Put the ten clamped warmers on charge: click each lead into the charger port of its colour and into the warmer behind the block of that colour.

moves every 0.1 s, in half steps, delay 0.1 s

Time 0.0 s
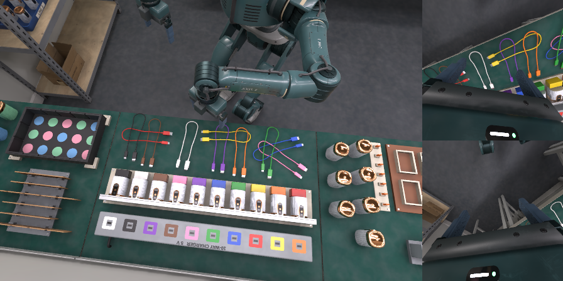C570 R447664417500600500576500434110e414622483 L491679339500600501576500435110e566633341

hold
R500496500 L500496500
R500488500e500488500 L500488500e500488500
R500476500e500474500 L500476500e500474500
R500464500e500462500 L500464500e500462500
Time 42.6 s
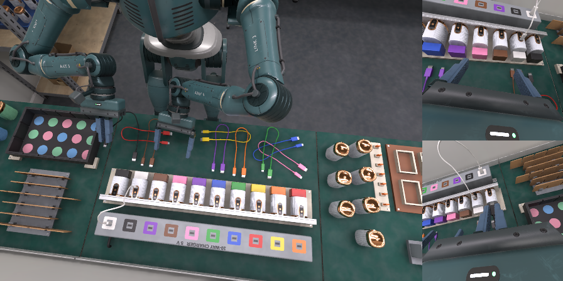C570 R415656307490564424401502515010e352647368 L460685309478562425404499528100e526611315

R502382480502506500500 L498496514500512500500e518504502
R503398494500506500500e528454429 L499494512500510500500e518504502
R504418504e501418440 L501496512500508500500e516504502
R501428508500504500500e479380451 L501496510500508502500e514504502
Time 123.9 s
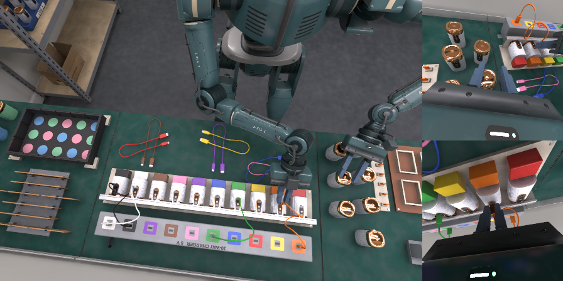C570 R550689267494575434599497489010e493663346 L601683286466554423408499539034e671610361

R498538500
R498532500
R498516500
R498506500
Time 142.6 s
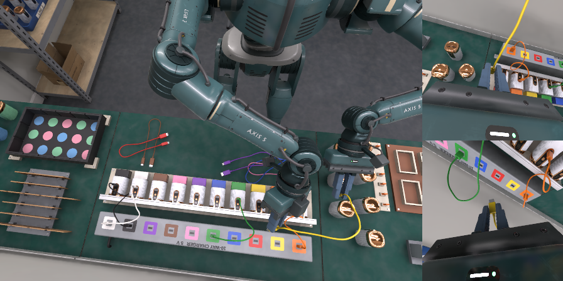C570 R538658245490580440587536533014e482595318 L586665267492561421400499509011e658617338

R545568445496558449500 L536502468
R526572471498558451500 L520504480498502500500
R511564489498546464500 L507504489
R504548498501528478500 L501506492
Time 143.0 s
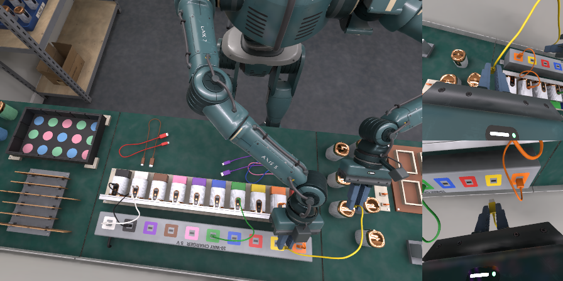C570 R544673237493582443600504494014e494610318 L591665262491560421401499511011e661616341

R502530500499514488500 L499508494
R500516500 L499508494
R502508500 L498506496
L498504496
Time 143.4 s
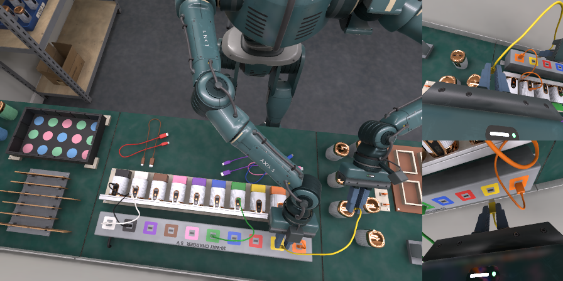C570 R544677237494582443599499488014e495614319 L591667260491560421401499511011e660617340

hold
R500500500
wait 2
R502510502498500500500
R501520506496498500500
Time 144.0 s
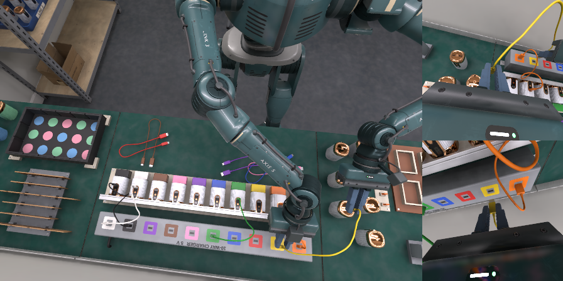C570 R545678237494582443599499488014e495614319 L591667260491560421401499511011e660617340

R501522506496498500500
R500516504496500500500
R500512502
R500510500
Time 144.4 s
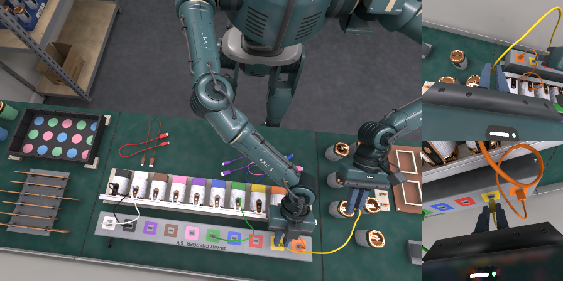C570 R545682239495580440599498489014e494616319 L591667260491560421401499511011e660617340

R500510500
R500514500
R500518500e508504503
R500522500
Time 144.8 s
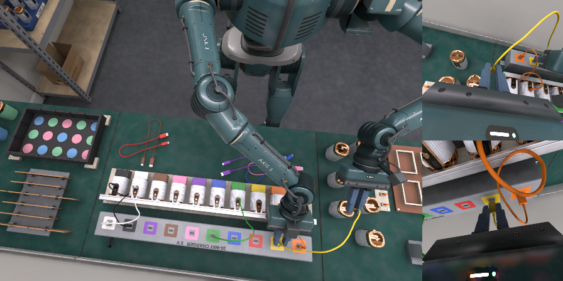C570 R545684239495580440599498489014e495617319 L591667260491560421401499511011e660617340

R500528500
R500534500
hold
hold
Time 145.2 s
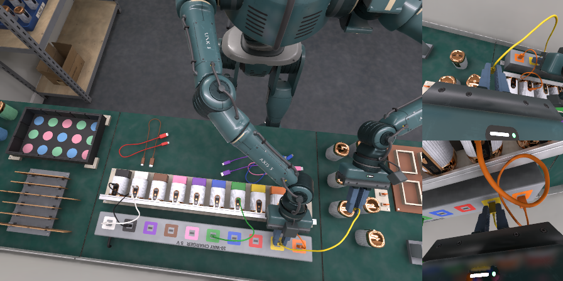C570 R545685239494579439599498489014e496618320 L591667260491560420401499511011e660617340

R500514500
R498504500
R500500500
hold
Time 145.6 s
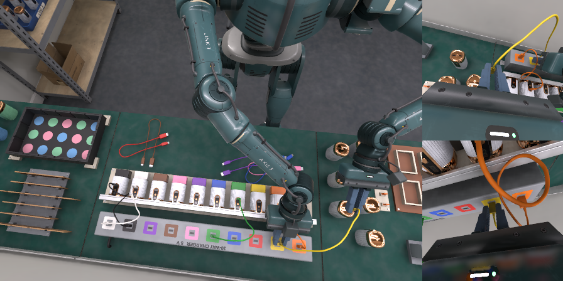C570 R545685239494580440599498489014e495617319 L591667260491560421401499511011e660617340

hold
hold
R500500500500500500519
hold
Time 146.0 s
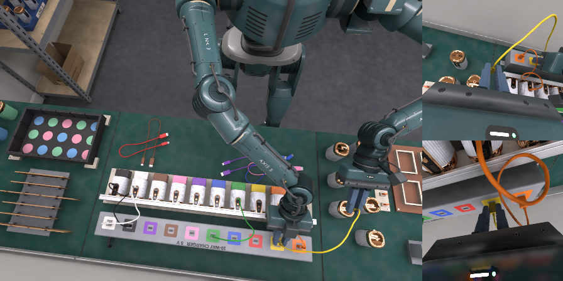C570 R545685239494580440599498489016e496617320 L591667260491560421401499511011e660617340

hold
hold
R500498502
R501484510
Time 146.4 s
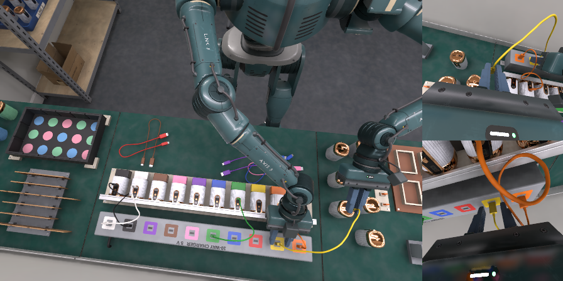C570 R545685239494580440599498489033e495617320 L591667260491560421401499511011e660617340

R501466522
R504440539
R506420553e459434489
R508418573 L498500502
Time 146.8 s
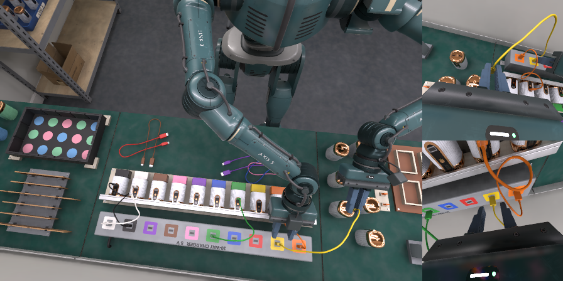C570 R546673247495580440599498489033e488608318 L591667260491560421401499511011e660617340

R508430589 L493500505
R504450605501492506500 L482498516
R497466610498480514500e463452504 L469496525502500500500
R475482592497458530500e463452506 L458494533
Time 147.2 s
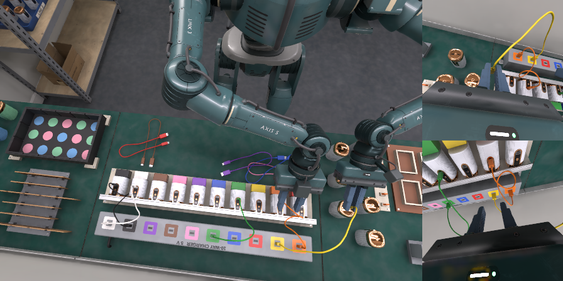C570 R547662268495579439600503496033e479597318 L587667263491561421401499511011e659617339

R452492565496436548500e454446511 L449494536
R438498547495422560500e452444515 L442496534
R433500541494416566500e456444519 L435498527
R431498538492416570500e459440523 L425498518e447514450
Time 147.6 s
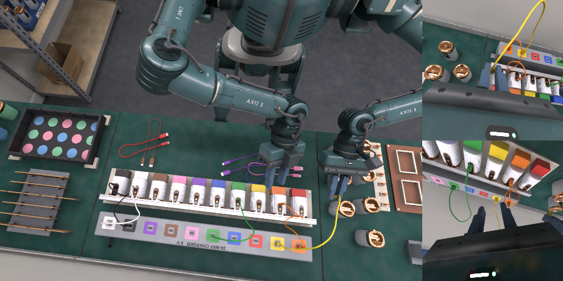C570 R535660280499575433579541545033e469585321 L575665270491561421401499510011e652621332

R431498538490418571500e467438526 L420500513
R431502538488420571500e475440527 L416500510
R431510536488422573500e459472521 L418502511
R432526530487424575500e434526513 L418500511500502500500
